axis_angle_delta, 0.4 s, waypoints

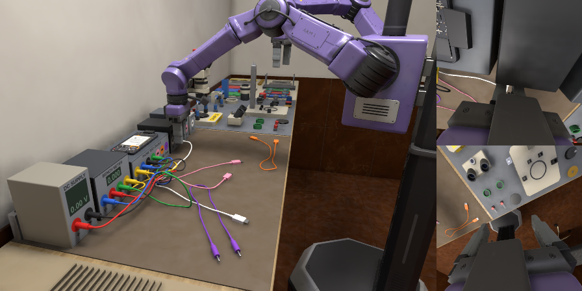R 447 -142 260, 0 0 -100, 0 -100 0, 94. L 600 337 50, -1 0 -100, 30 -95 0, 16. Base. Camera -35 1086 412, 50 -78 -37, -84 -54 0

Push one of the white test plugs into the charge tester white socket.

right position: 0.1 0.0 0.0
left position: 0.6 0.2 0.0; rotation: 0.24 -0.95 0.22 0.3; gripper: 0.0
base: 0.0 0.0 0.0
